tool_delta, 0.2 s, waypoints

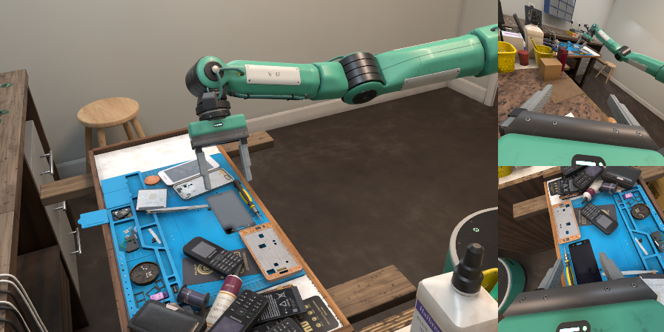R -71 492 726, 16 81 -57, -96 0 -27, 71. L 662 409 446, -88 25 41, 38 -15 91, 110. Camera 572, -3 54 84, 100 6 0

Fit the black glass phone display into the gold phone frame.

R492506516499500500500 L500500500500500500500
